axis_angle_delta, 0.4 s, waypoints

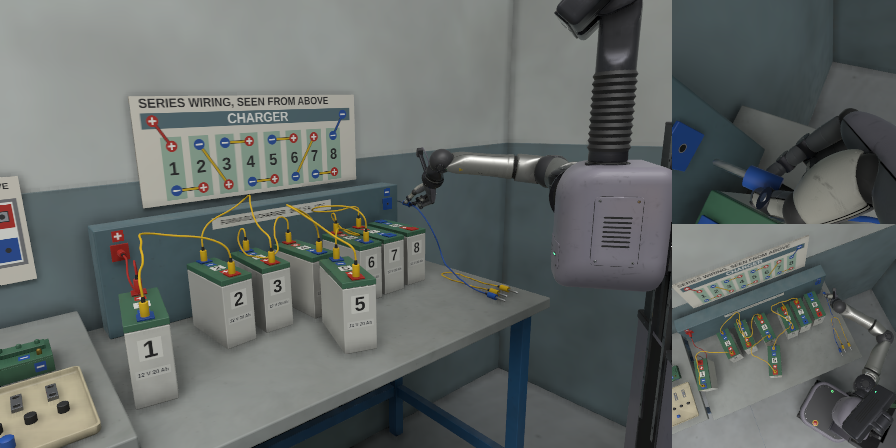R 486 -552 223, 83 -8 -55, -44 -71 -56, 4, tips 13 26 104, 13 48 105, 5 38 53, -8 35 47. Base. Camera 244 927 503, 31 -92 -22, -95 -31 -4

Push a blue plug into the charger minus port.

position: 3.0 -1.9 -1.2; rotation: 0.59 0.45 -0.67 4.4; gripper: 0.0; thumb: 0.3 2.2 -0.8; index: 0.5 -2.1 -1.0; middle: 0.0 0.0 0.0; ring: 0.0 -0.1 0.1
base: 0.0 0.0 0.0
